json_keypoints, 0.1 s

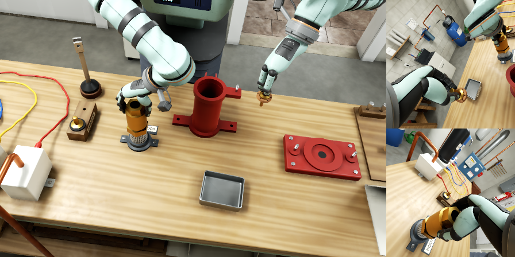R 549 -47 142, 0 0 -100, -8 -100 0, 45, tips 12 10 104, 18 68 106, 3 67 106. L 550 253 302, 0 0 -100, -88 48 0, 6, tips 13 -30 104, 17 -48 105, 3 -47 105. Base. Camera 1055 132 803, -59 -3 -81, -14 99 7
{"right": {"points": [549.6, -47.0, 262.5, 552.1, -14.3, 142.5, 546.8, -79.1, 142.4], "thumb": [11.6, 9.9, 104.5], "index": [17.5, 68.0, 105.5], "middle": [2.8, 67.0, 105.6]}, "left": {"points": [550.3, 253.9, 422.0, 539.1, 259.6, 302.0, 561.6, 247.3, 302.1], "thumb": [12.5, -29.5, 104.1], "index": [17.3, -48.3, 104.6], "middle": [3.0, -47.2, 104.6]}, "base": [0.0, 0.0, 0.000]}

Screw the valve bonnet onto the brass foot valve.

{"right": {"points": [550.7, -46.4, 262.1, 561.6, -23.6, 142.1, 539.3, -68.8, 142.0], "thumb": [13.6, 19.9, 103.5], "index": [17.5, 61.9, 105.0], "middle": [3.3, 63.5, 105.1]}, "left": {"points": [550.6, 253.6, 422.1, 541.8, 257.9, 302.1, 559.4, 248.3, 302.1], "thumb": [13.1, -36.9, 102.0], "index": [16.9, -43.6, 102.9], "middle": [3.4, -43.7, 103.0]}, "base": [-0.1, -0.1, 0.000]}
